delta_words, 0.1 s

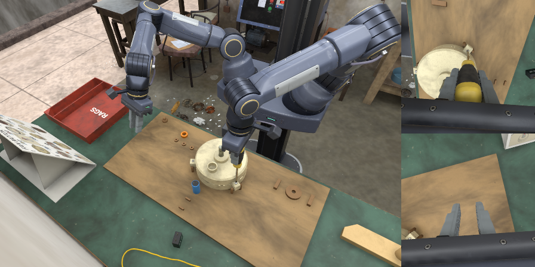R -268 627 601, -24 94 -25, -72 0 69, 24. L 69 598 437, 0 100 0, -53 0 -85, 29. Base. Camera 1673, -5 75 66, 100 7 0

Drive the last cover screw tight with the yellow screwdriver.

R right 0 L right 1 down 5 away 1 cw 6 close 29 B500500500
